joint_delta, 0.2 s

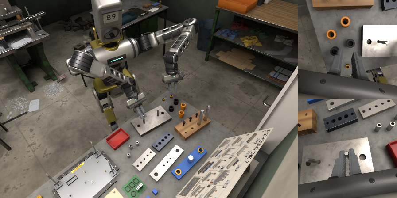R joints 127 1 -131 125 -124 57 130, 415 -3 89, 66 9 -74, 14 -99 0, 9. L joints 131 60 -124 129 -86 71 55, 385 219 144, 25 -4 -97, -17 -98 0, 21. Torso joints 387. Base. Camera 1025 -283 935, -61 32 -73, 50 87 -3

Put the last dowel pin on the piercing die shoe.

R498499499500497502502491 L497498500497499497494540 B500500500
